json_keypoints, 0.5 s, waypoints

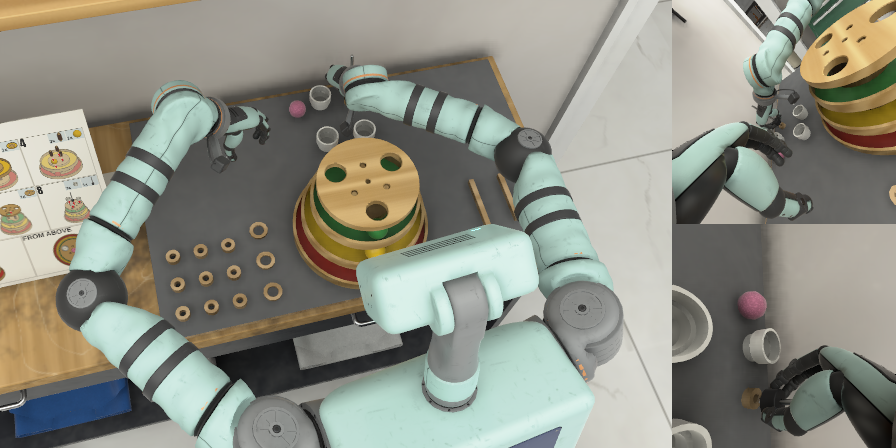R 751 -146 54, 19 -43 -88, 92 40 0, 19, tips 13 22 104, 21 53 106, 6 55 105. L 612 106 183, 0 0 -100, -39 92 0, 44, tips 12 -11 105, 20 -68 106, 5 -67 105. Base. Camera -42 256 1226, 40 -20 -89, -36 -93 5
{"right": {"points": [728.7, -94.5, 160.0, 733.1, -154.1, 54.2, 768.8, -138.5, 54.0], "thumb": [12.8, 22.4, 104.5], "index": [20.8, 53.1, 106.0], "middle": [5.6, 54.9, 105.2]}, "left": {"points": [612.3, 106.1, 303.2, 599.4, 135.9, 183.3, 624.7, 77.0, 183.1], "thumb": [12.2, -11.0, 104.9], "index": [20.5, -67.9, 105.7], "middle": [5.3, -67.4, 105.3]}, "base": [0.0, 0.0, 0.000]}

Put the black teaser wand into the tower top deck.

{"right": {"points": [698.2, -105.1, 299.2, 731.6, -152.4, 193.4, 748.2, -134.4, 193.4], "thumb": [13.8, 34.1, 101.4], "index": [19.4, 45.4, 103.9], "middle": [5.3, 50.0, 103.8]}, "left": {"points": [611.6, 105.9, 303.6, 598.9, 135.8, 183.7, 624.1, 77.0, 183.4], "thumb": [12.4, -11.3, 104.9], "index": [20.4, -68.1, 105.7], "middle": [5.2, -66.8, 105.2]}}
